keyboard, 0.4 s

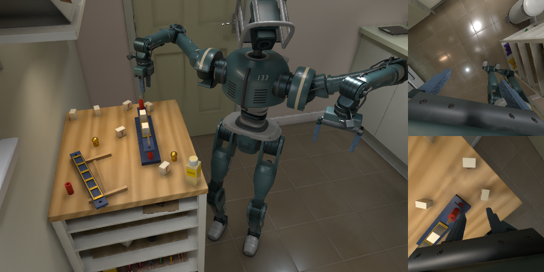R -269 704 1301, -3 100 1, 34 0 94, 46. L 454 636 803, 0 100 0, -90 0 44, 110. Base. Camera 1845, 1 61 79, 100 -2 0

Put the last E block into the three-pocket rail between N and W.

R> f43 w29 k1 e18 l2
